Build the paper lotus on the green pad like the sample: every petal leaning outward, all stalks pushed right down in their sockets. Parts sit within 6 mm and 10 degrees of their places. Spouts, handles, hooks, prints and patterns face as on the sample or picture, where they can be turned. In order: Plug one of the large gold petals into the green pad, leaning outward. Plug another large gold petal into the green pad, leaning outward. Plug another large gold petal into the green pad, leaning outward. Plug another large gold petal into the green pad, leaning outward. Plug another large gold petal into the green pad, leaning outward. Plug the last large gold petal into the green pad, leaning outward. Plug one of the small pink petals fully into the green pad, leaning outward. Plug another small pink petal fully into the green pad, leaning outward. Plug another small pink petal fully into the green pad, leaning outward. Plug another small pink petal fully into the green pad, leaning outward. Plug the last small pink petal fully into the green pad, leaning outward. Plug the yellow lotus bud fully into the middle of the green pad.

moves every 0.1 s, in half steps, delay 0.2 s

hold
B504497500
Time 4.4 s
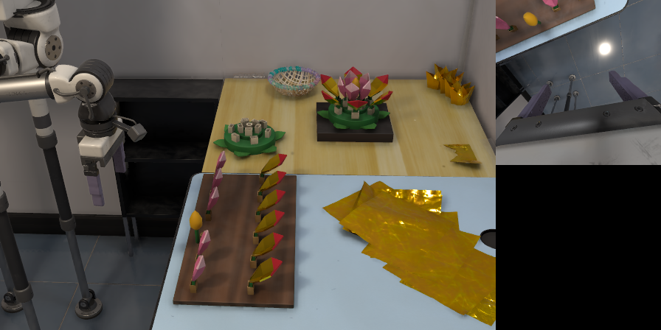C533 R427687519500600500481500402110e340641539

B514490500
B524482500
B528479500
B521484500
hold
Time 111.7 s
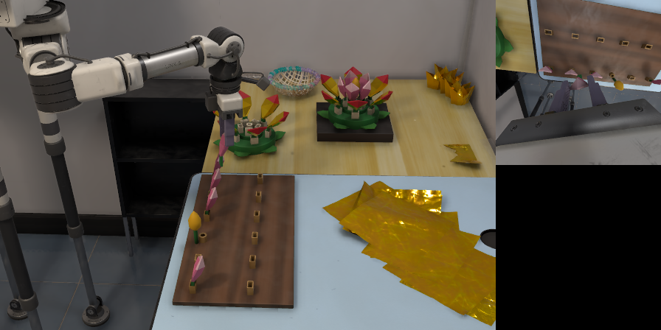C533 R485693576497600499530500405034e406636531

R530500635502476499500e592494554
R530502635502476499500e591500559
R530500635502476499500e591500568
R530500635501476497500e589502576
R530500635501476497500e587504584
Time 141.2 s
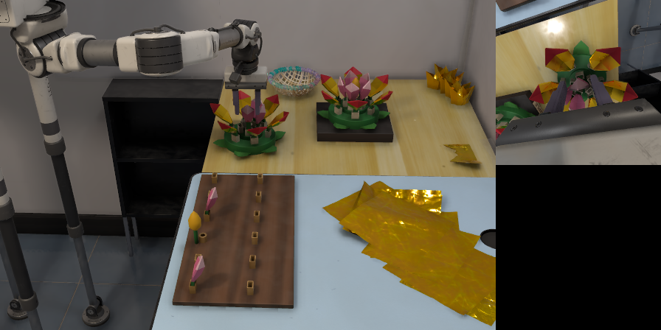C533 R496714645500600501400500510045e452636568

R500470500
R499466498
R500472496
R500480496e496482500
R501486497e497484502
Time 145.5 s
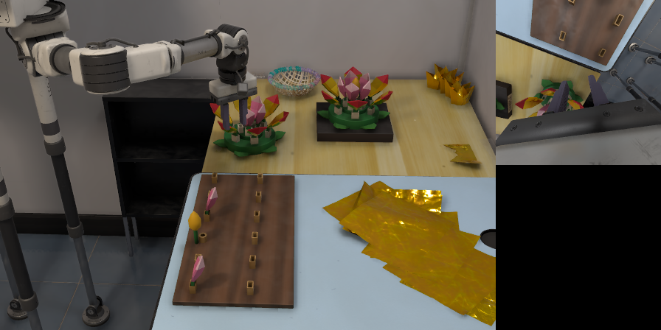C533 R486705604499600502419501441052e421634538

R469506375499434503500e419516463
R470510377499434503500e422518468
R472514385499438503500e431518475
R475520402499448503500e445514483
R481522421499458503500e459510489
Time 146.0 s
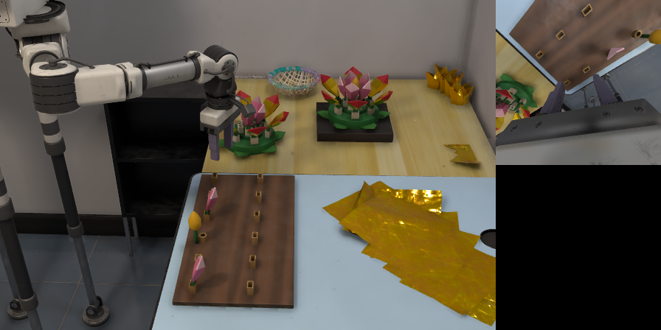C533 R479706576497600502458500409054e404638530

R487524445498470501500
R492522465500480500500
R496520484500490500500
R499514494
R499508498
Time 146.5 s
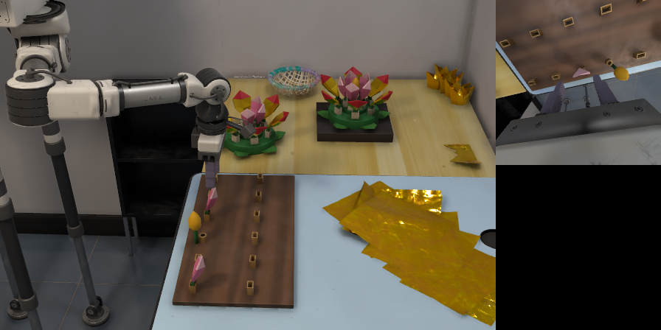C533 R475711559495600501490500400054e394641527

hold
R500500500
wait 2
R501506502
R501514502499500503500
R501528502
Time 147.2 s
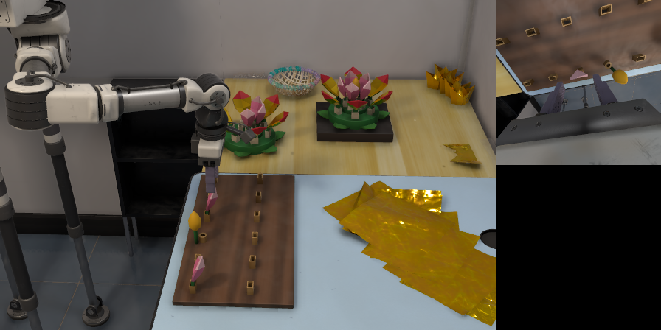C533 R475713558495600501492500400054e394643527

R503534501
R503534501
R500528500500498500487
R500518500
R500512500500500500500
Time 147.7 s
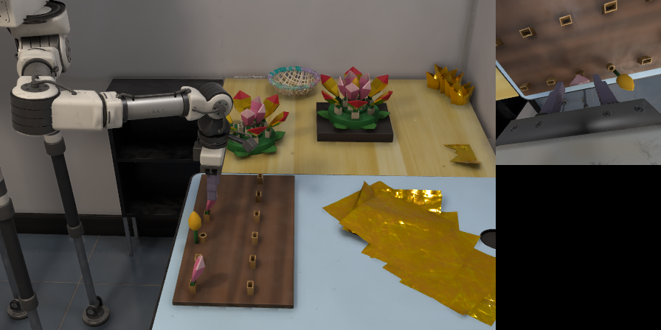C533 R475719558494600500492500400054e396646527

hold
hold
hold
R500500500500500500496
hold
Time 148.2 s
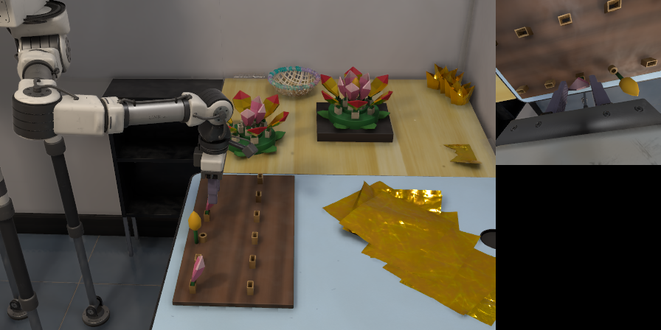C533 R475722558494600500492500400041e396648527

R500500500500500500495
hold
hold
hold
hold
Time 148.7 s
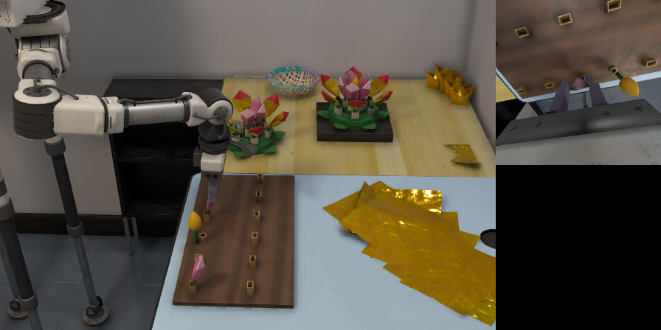C533 R475722558494600500492500400033e396648527

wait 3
R500488500
R500474500e498478501
R501448502500498500500
R503426510500494500500
R506404531500482500500
R510396559502466499500e520448512
R513406589501448497500e540452519
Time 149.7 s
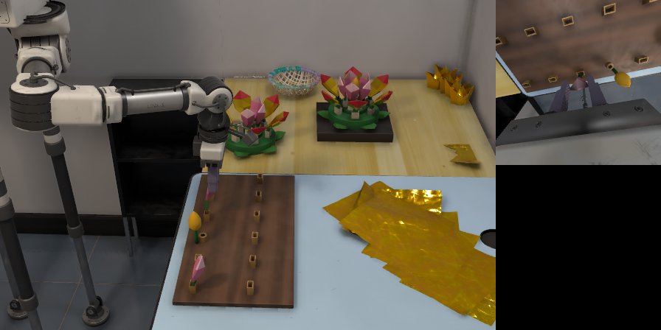C533 R475713559494600500494500400033e395643527

R517424608501436497500e557464523
R519448623500428500500e573480528
R521462628502424499500e584486535
R520478633502422499500e589496540
R523484634501422497500e593500547
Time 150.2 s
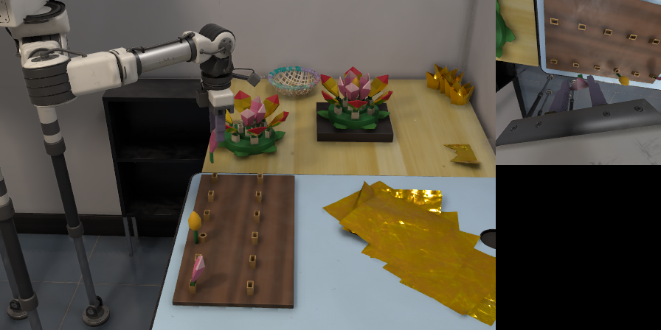C533 R479692580496600498537500407033e406633532

R522494637502420499500e598506555
R522496637503420498500e594508562
R521500635503420498500e591508568
R521500635503422498500e589508576
R521502635502422499500e587510584
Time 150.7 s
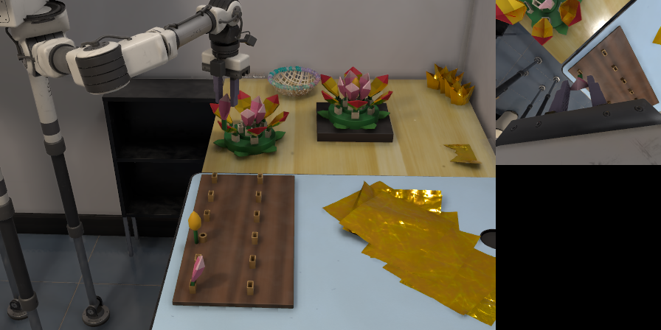C533 R484688614498600497588500452033e429633544

R521504635503422501500e584518593
R520504629503424501500e575514596
R518504618503430501500e561514587
R514506595503442498500e545510576
R511506572502456499500
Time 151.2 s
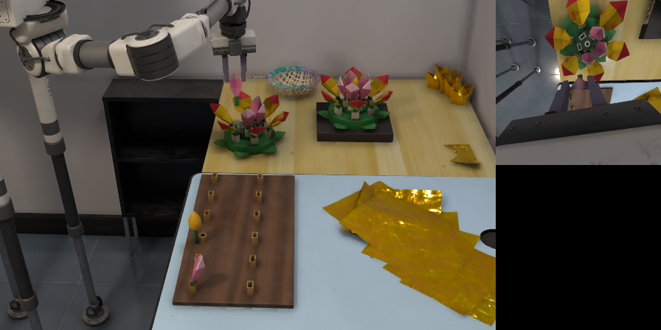C533 R489689647499600499598501518033e451635566

R508508546502472499500
R504508528502484499500
R501510511
R499508503
hold
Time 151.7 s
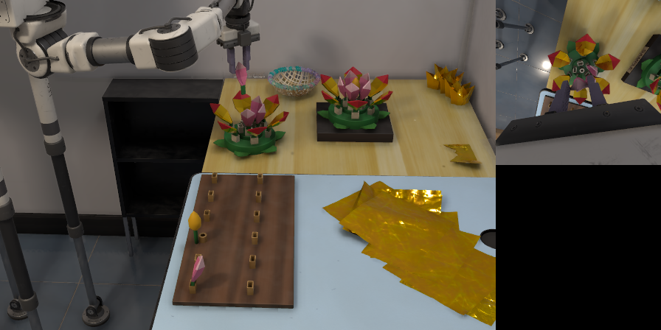C533 R492690664500600500586500551033e458638580

hold
R502500499
hold
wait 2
R499508503498500501500
R499520503
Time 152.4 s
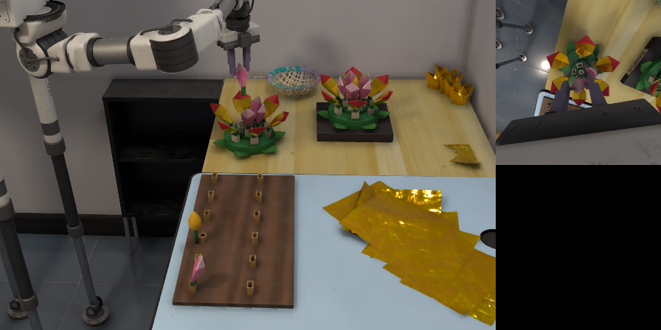C533 R492692664500600500586500551033e459639580

R499542503498500501500
R500558500e504522503
R500566500
R502562499
R500550500
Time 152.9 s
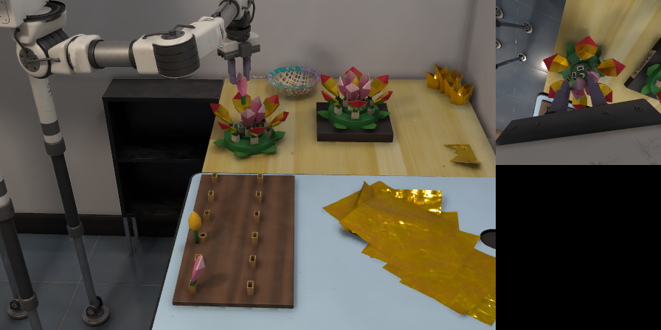C533 R492701664499600499586501551033e459642581

R500538500
R500528500
R500524500
R500520500
R500514500
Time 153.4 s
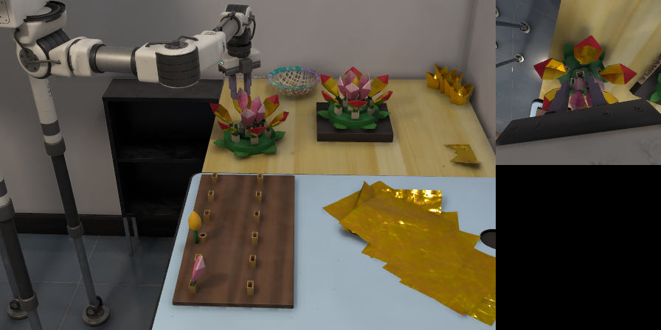C533 R492711664500600499586501551033e460648581

hold
R500502500
hold
hold
R500502500500500500512
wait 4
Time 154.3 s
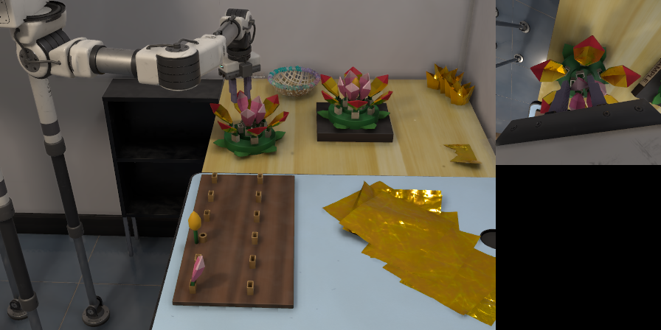C533 R492713664500600499586501551033e460650581

hold
R500496500
R500490500
R500480500e499484498
R500472500e499480498
R498468501e499476503
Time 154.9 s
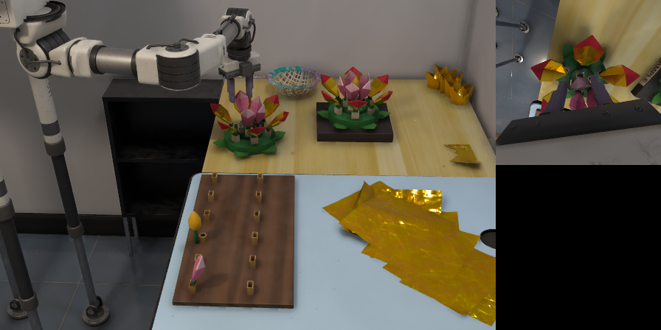C533 R492712664500600499586501551045e460650580

R497472502e499484503
R497480504
R497484504502500499500
R499494503
hold
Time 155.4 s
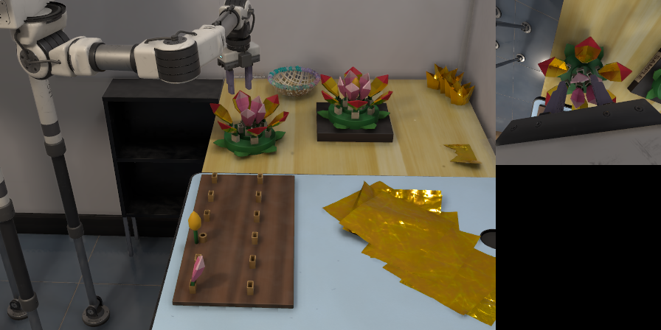C533 R491706665500600499586501551045e460645581

R500500500
hold
R500500500500500500460
R500500500500500500460
R500500500500500500460
hold
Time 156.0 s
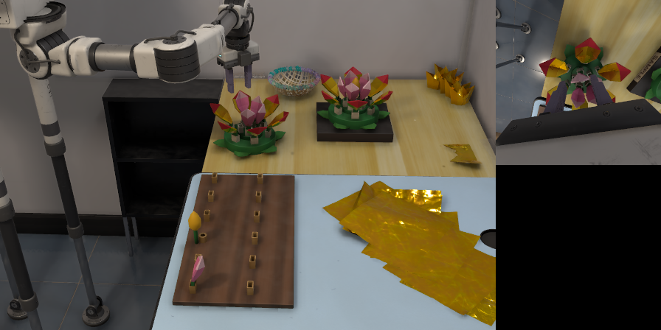C533 R491705665500600500586500551045e459645580

R500500500500500500460
hold
hold
hold
R500504500
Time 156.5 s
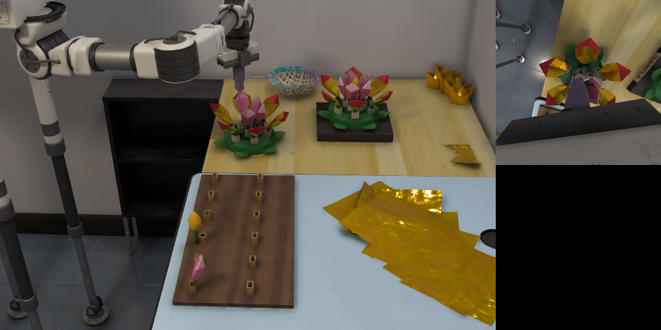C533 R491705665500600500586500551000e459645580

R500510500
R500518500
R500522500
R500526500
R500528500
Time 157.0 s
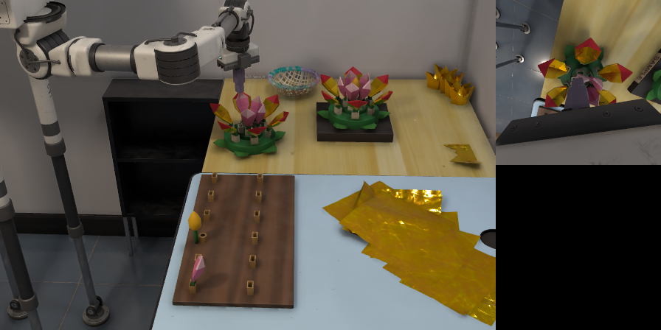C533 R491707665500600500586500551000e460646580

R502526499
R501520497
R501518497
hold
hold
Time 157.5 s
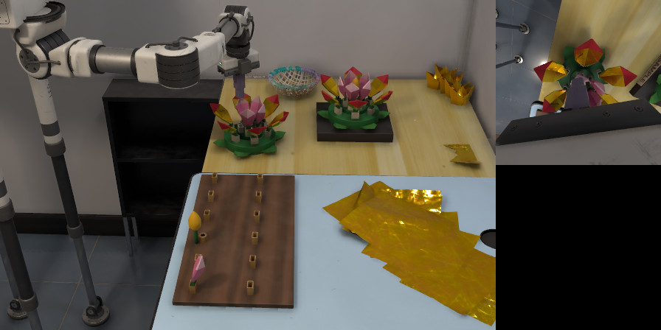C533 R491711665500600500586499551000e460649581

hold
hold
R499494498
R499480498500500500540
R500456496500502500540e497474495
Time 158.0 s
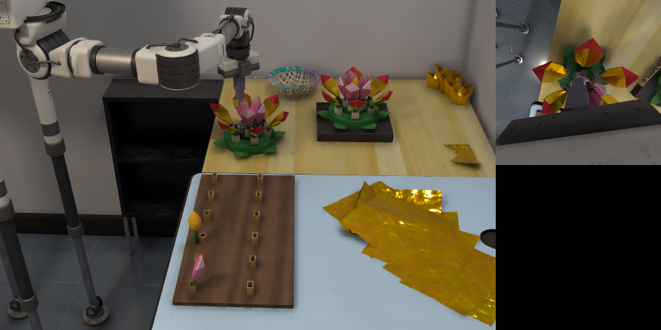C533 R491712665500600500586500551000e460649580

R499440487500506500540e492464486
R496448447500520500540e476468454
R487474404498534501540e457482419
R486490373498546501540e440490398
R483496367498548501540e430494397
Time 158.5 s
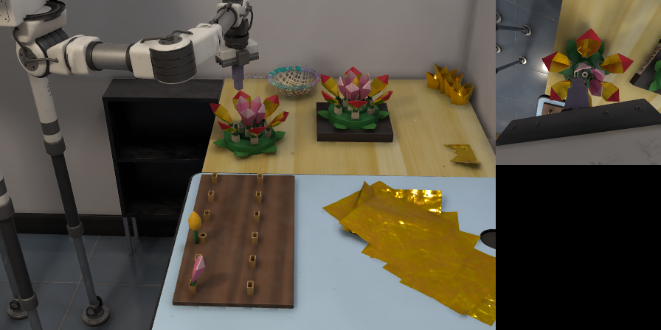C533 R490702658500600500590500543000e458644577

R483500367498550501540e425496402
R483500367498550501540e419496410
R485500366498550501534e413494416
R483500367498550501500e408492421
R483502367498548501500e410496434
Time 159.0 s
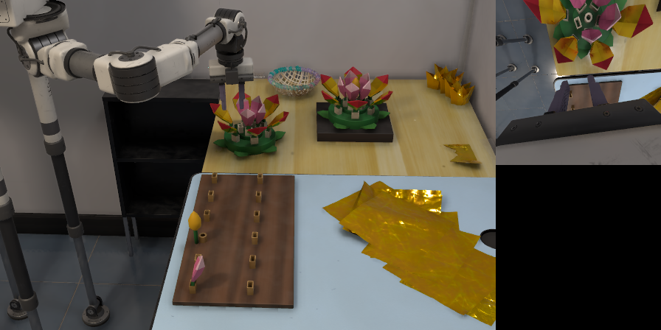C533 R486701626500600499600500502042e440642552

R483500367498548501500e406498438
R485500366498550501500e409498448
R483500367498550501500e411500456
R483500367498550501500e416498465
R483502367498548501500e416498469
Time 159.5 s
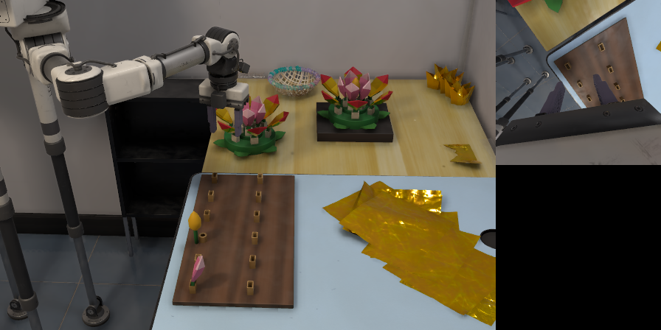C533 R482701593499600499592500460055e417641535

R483502367498548501500e422496475
R483502367498548501500e432502481
R483502367498550501500e439500486
R483504367498550501500e448502490
R483504367498550501500e455498493
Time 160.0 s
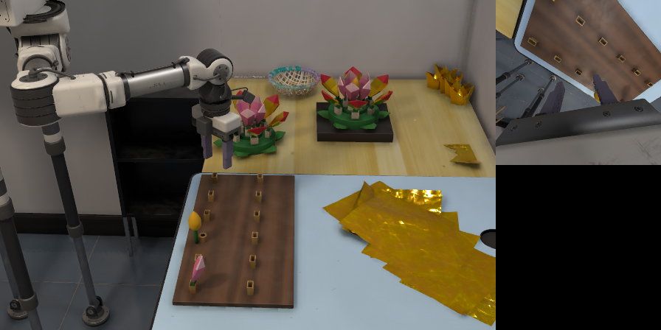C533 R478702560498600499567501426055e397641528

R483506367498548501500
R484508369498548501500
R482512370498548501500e485506497
R483516372498548501500e490504499
R483520376498546501500
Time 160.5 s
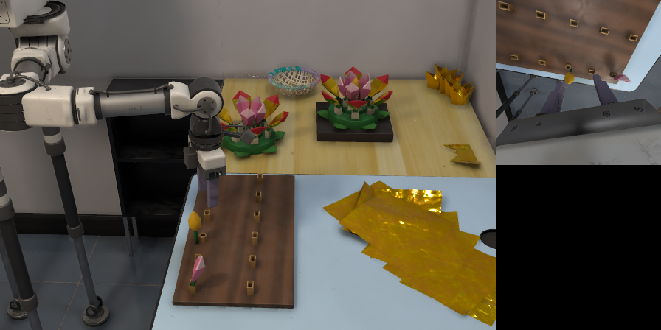C533 R474703527496600499531501405055e386642526

R487524395498540501500
R490528416498532501500
R494528444498522501500
R496526464498514501500
R500520484
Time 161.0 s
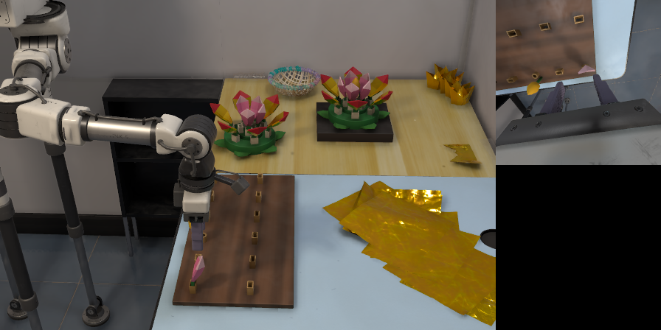C533 R470709500495600501496500400055e387646525

R501516493499502498500e500500500
Re496498500
hold
hold
hold
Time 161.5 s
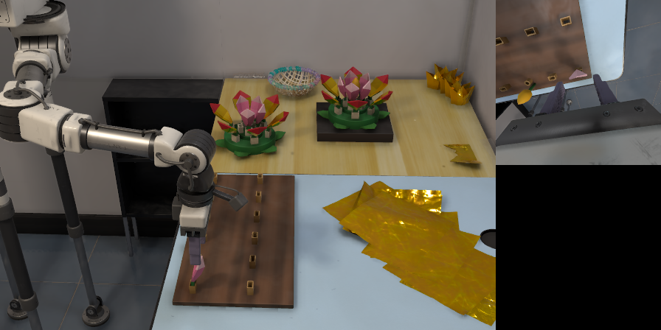C533 R470713497495600500492500400055e388648525

hold
R501506502501500502500
R503514501
R504526503
R503534501
R501534502
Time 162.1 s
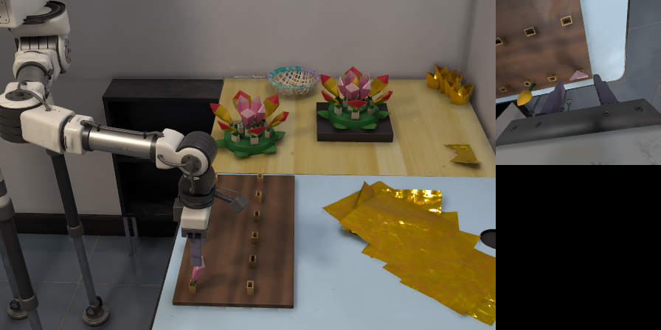C533 R470715497494600501492500400055e388649525

R500530500498502501486
R500518500
R500512500500500500500
hold
hold
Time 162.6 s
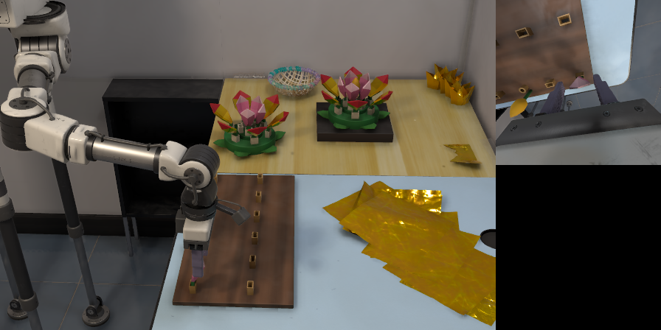C533 R471721497494600500491500400055e389653526

hold
R500500500500500500496
hold
R500500500500500500496
hold
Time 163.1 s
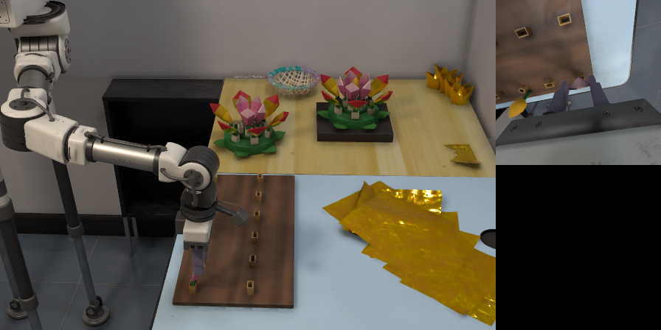C533 R471722497494600500492500400037e389653526

hold
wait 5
R500490500
R500476500
R502450503500498500500e500470500
R501430511500494500500e494454501
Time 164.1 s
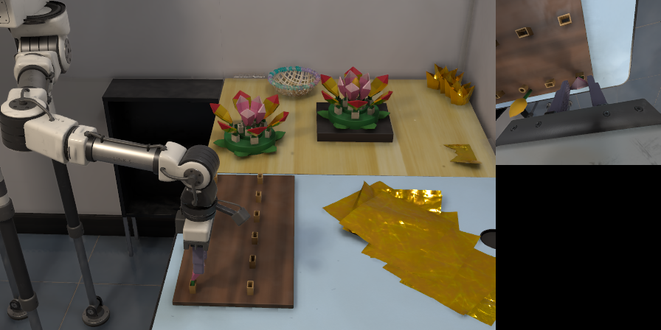C533 R471721497494600500492500400034e389653526

R503410535500478500500
R506406563500460500500
R512414590500442500500
R512432608502430499500e490462503
R515450620502424499500e497470504
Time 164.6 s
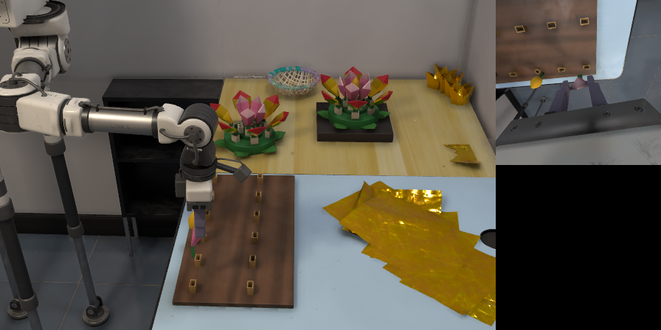C533 R472702506495600499510499401034e387643526

R513462626502420499500e502478503
R515472629502418499500e514488504
R515480629502418499500e521490504
R516486631503418501500
R514488632503418501500
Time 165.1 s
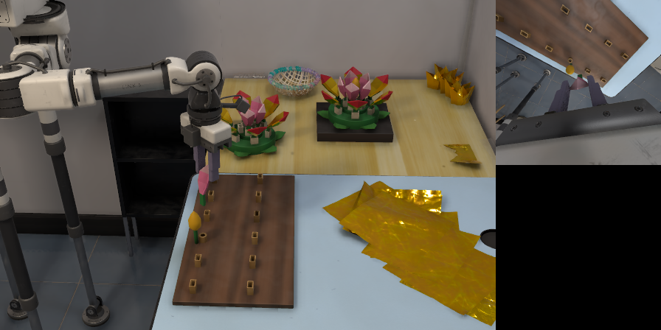C533 R475691536497600496570499429034e386636527

R514492632503416501500e548504508
R514494630502416499500e555500513
R514498632502418499500e564500517
R514500632503418501500e574506521
R514500632503418501500e582508527
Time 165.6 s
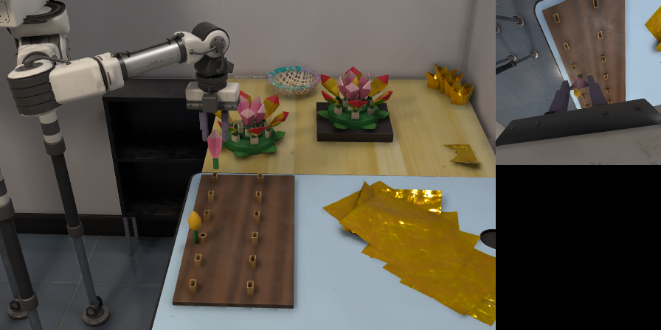C533 R478688569500600496600500493034e397636528

R514500632503418501500e585508533
R514500632503418501500e589508540
R514500632503416501500e591504548
R514502630502416499500
R512502631500418500500
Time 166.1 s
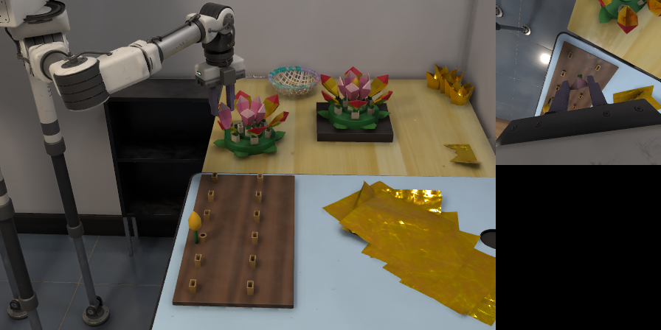C533 R482688601501600498580500561034e417637536

R513502633501418502500e594510573
R514504630501418502500e589504581
R514504623503422501500e578504582
R511506613500428500500e568506581
R508506592500442500500e554506571
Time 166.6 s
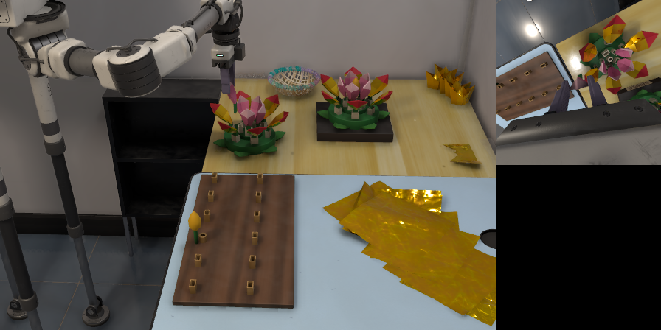C533 R485689634500600499520500598034e441639553

R506506568500456500500
R506504543503472501500
R503506526502484499500
R501508511
R499508503500498500500
